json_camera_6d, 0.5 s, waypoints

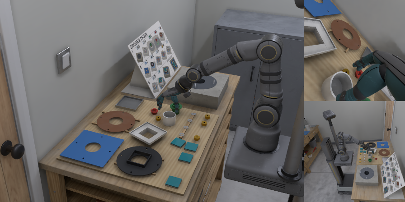R 73 34 1658, -1 86 50, -93 -19 30, 66, tips 13 1 105, 17 81 107, 3 80 105. Base. Camera 947, 2 -86 -50
{"arm": {"position": [0.073, 0.034, 1.658], "rotation": [-0.355, 0.466, -0.811, -0.935, -0.188, 0.301], "gripper": 0.066, "thumb": [0.013, 0.001, 0.105], "index": [0.017, 0.081, 0.107], "middle": [0.003, 0.080, 0.105]}, "base": [0.000, 0.000, 0.000]}

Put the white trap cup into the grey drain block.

{"arm": {"position": [0.072, 0.035, 1.659], "rotation": [-0.355, 0.466, -0.811, -0.935, -0.191, 0.299], "gripper": 0.046, "thumb": [0.013, 0.021, 0.105], "index": [0.017, 0.072, 0.108], "middle": [0.003, 0.072, 0.105]}, "base": [0.000, 0.000, 0.000]}
